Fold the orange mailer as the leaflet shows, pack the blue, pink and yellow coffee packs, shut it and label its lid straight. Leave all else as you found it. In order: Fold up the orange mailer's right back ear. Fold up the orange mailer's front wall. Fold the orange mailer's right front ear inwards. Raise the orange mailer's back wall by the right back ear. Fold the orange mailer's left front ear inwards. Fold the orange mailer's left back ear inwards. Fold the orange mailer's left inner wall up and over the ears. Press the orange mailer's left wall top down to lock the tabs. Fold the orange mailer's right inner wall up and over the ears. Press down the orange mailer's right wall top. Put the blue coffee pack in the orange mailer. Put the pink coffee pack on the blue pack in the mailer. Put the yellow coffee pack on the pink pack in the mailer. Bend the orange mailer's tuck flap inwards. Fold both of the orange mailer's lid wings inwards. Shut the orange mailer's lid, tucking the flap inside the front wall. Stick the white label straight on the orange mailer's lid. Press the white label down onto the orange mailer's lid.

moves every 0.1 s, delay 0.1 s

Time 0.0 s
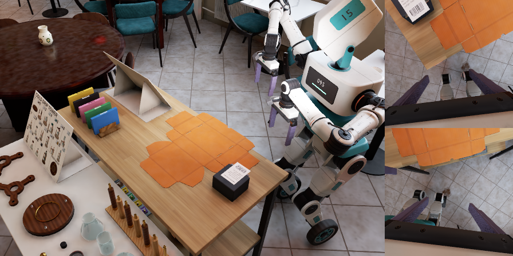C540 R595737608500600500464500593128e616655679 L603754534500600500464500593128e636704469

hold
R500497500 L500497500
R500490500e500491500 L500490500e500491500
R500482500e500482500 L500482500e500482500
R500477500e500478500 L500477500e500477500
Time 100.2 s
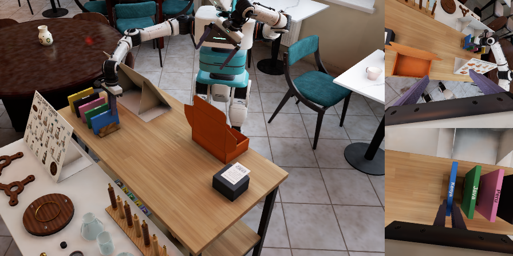C540 R397766591489599490434500575014e420696670 L520677577451587510423452543128e604651615

hold
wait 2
R500473500
R500446500
R501434500e502472496
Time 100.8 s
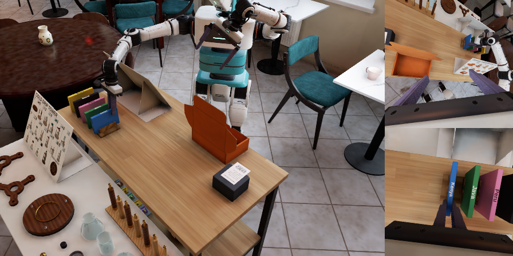C540 R397762591489599490434500575014e420694671 L520677577451587510423452543128e604651615

R504437500e504473495 Le501497501
R516442499498498497500
R532450499495496494500
R547462500492495491500
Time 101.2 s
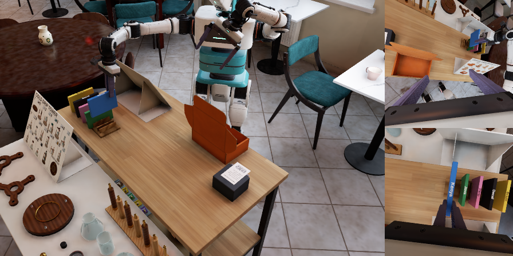C540 R400734590492599489433503574014e421684670 L520677577451587510423452543128e604650615

R558471499489494488500
R562476499489493487500e492501518
R563477499489493487500e494499515
R565477499489493487500
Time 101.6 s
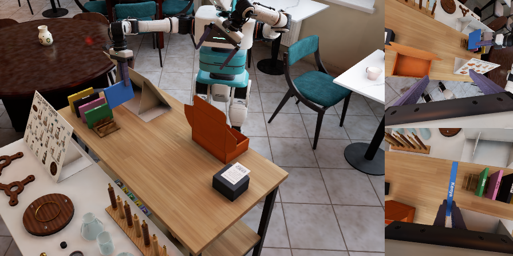C540 R423720590508596474429524566014e417683678 L520677577451587510423452543128e604651615

R565477499489493487500
R564477499489493487500
R564476499489493487500
R564475500489493487500e499502502
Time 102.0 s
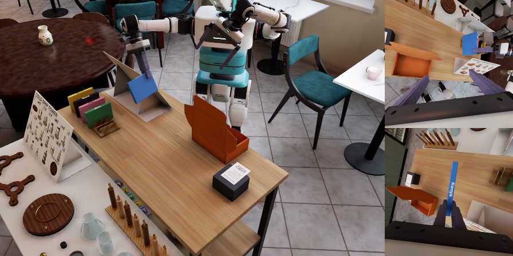C540 R451710590528588460429546552014e416684682 L520677577451587510423452543128e604651615

R564475500489493486500e499501502
R564475500488493486500e500500500
R564475500488493487500
R564474500489493487500
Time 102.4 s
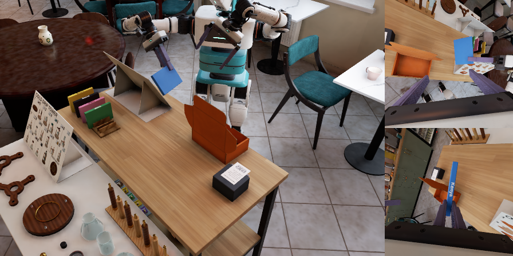C540 R479699590548573451435567536014e415684682 L520677577451587510423452543128e604650615

R562475501489493487500
R554478501490494488500
R545481501492495490500
R532486500494496493500
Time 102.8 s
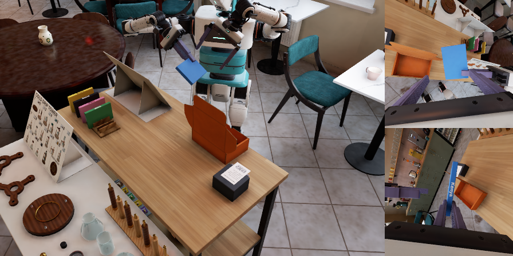C540 R507688590565553446446583516014e418685675 L520677577451587510423452543128e604650615

R522491500496497495500
R512494500
R505497501498499499500
hold
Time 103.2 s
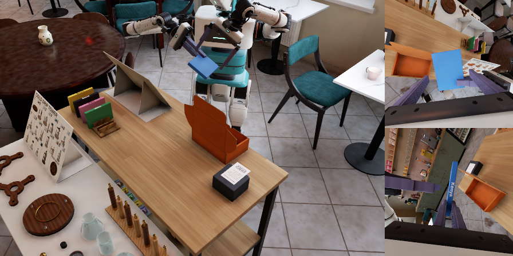C540 R515684590570547446451586511014e419686673 L520677577451587510423452543128e604650615

R500500500
hold
hold
L495509501501499500500
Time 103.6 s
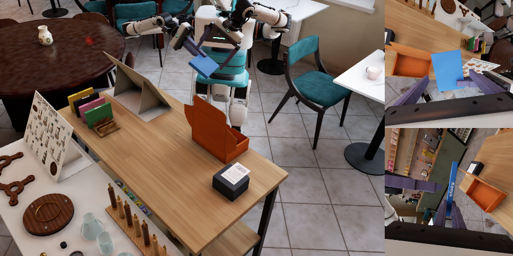C540 R516684590570546446451587509014e419686673 L520677577451587510423452543128e604650615

L490517501
L488521501
L489520502500500499460
L493513502
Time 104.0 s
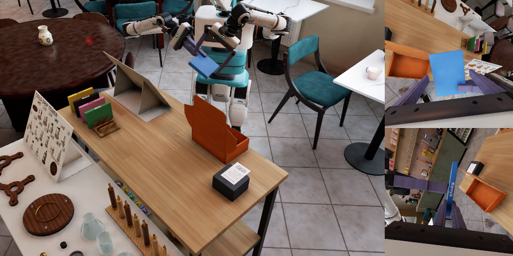C540 R516684590570546446451587510014e419686673 L516684577451587510423452542128e604653614

L496506501
L499502500
R501499500
hold
hold
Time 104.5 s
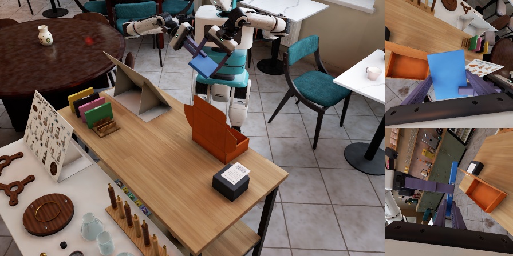C540 R516684590570546446451586510014e419686673 L515687578452587510423452542104e604654613

hold
hold
R500499500500500499526
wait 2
R500500500
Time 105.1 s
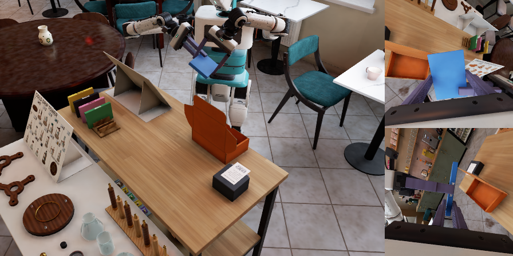C540 R516684590570546446451587510029e419686673 L515687578452587510423453542102e603654613

hold
hold
R497499502
R480488515e492496520
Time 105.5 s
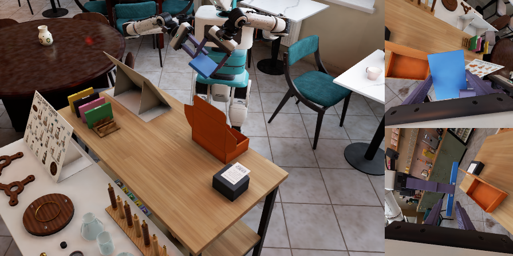C540 R516684590571546446451587510040e419686673 L515687578452587510423452542102e604654613

R462478528501500502500e487494534 L502502501499502500500
R455482531505498510500e493488523 L513515503496515499500
R455493527511496519500 L525530503492528497500
R455502522516494526500 L530538499491533496500e512516493
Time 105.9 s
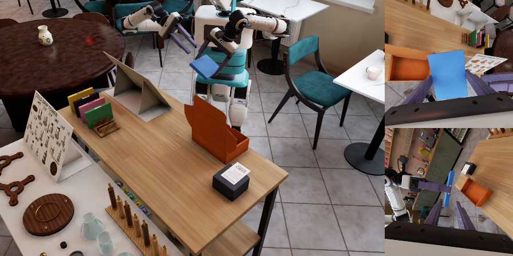C540 R500677602566555449443581513040e415683683 L518691579455588513430456556102e605656612

R454506522519493530500 L529539499490534496500e508514493
R456506522519493530500 L523539496490534495500e501516494
R461504518517494527500e518469480 L519541491490534495500e493517493
R473503511511496519500e513476490 L514542487490535495500e488517494
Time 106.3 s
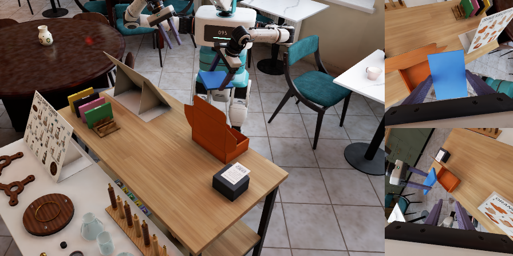C540 R481679611540588474414546523040e420672675 L530709577469593520466470589102e609663609

R485502506506498511500e507486497 L511543484489534496500e486517495
R493501503e504491500 L510542482489534496500e486517495
R497500501501500502500e501494502 L510542481489534496500e488516496
L509543481489534496500e490517496
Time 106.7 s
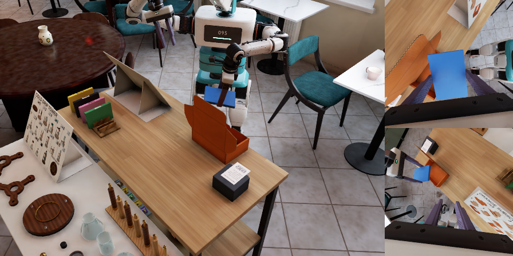C540 R475679613528594482408532523040e424665673 L535728570485598517516486598102e603671606

L510543481489534496500e494515497
L509542481490534496500
L507541481490532496500
L502539484493522498500
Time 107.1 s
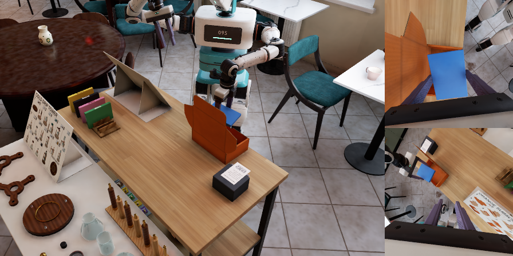C540 R474680613528594482408531523040e424664673 L539747561498600506562497578102e600679605

L497534488497511499500
L495526492498504499500
L496519494498502500500
L498510497
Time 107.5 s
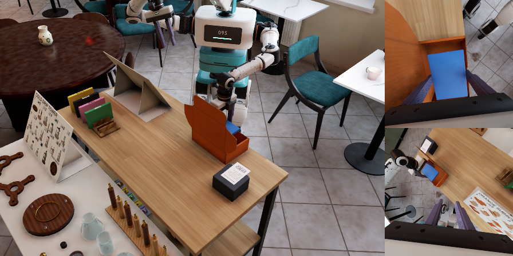C540 R474680613528594482408531523040e424664673 L538761557500600501574499567102e596687604

L499504498500501500500
L499501499
L500501500500500500500
L500500501
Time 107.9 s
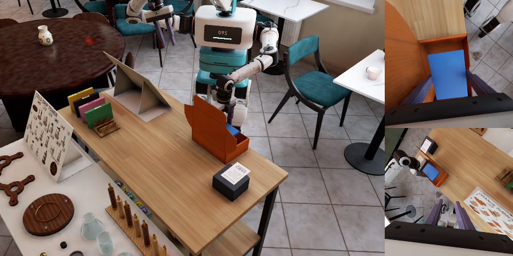C540 R474680613528594482408531523040e424664673 L538763556500600500575500566102e594689605

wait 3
L500499500
hold
L500499500
hold
hold
L501514500
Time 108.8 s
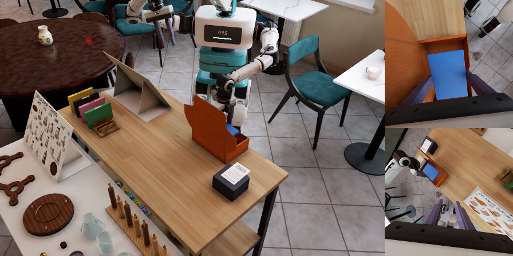C540 R474680613528594482408531523040e424664673 L538763556500600500575500566102e594689604

L501528500499501500500e500511499
L500534500e497514500
L499532500
L500533500
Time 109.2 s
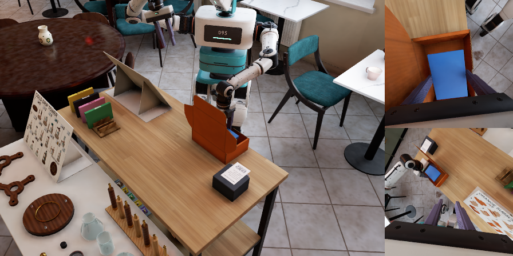C540 R474680613528594482408531523040e424664673 L538773556500600500576500565102e594693605

L501531500
L500522500
L500512500500500500510
hold
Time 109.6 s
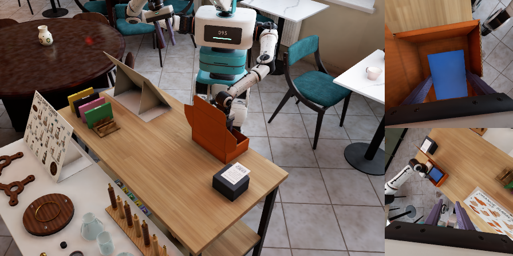C540 R474680613528594482408531523040e424664673 L538786556500600500576500566102e592701605

L500502500
hold
hold
hold
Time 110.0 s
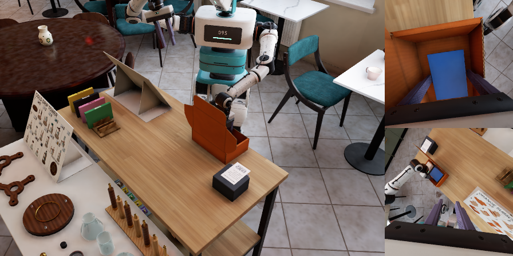C540 R475680613528594482408531523040e424664673 L538787556500600499576500566112e592701606

hold
hold
R476517501501504503503e491503516 L500474500
R452534502502509505500e483513528 L500448500
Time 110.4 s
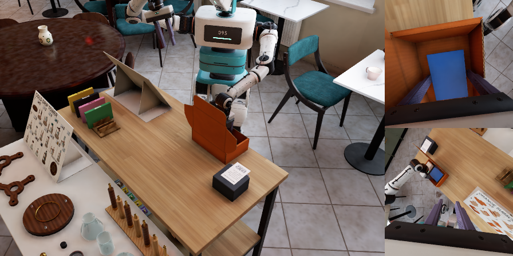C540 R473680613527595482408531524040e424664673 L538786556500600500576500565112e591701606

R442539503502510504500e482521528 L502437502
R443539502502510504500e485522524 L505440506501499500516
R445539501502510505500e488520522 L510445512502494501500
R445539502503510506500e491518520 L512450519504487502500e524470500
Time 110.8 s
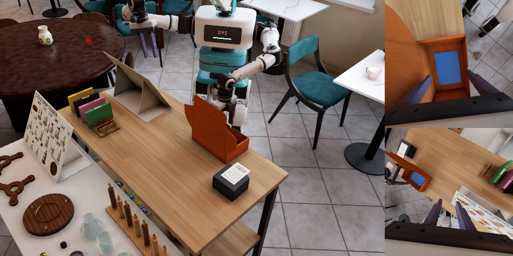C540 R445700614517597482412523541043e416674688 L540757559499600500573501568112e600684604

R444539502503510506500e493516518 L505453519507478502500
R443539502502511506500 L496453517510471503500
R443539502502511506500 L490453516511467504500
R444538502502510505500 L490453515511466504500
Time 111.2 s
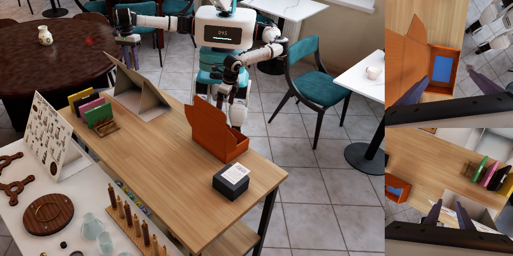C540 R424715615507598484417515554043e413679693 L540738565493599509546495589128e604677605

R444538502502510505500 L491453515511466504500e503481505
R444538502502510506500 L491452514511467504500e505479506
R444538501502510506500 L490452513510467504500e507481506
R446538501502510506500 L490453513510467504500e508482506
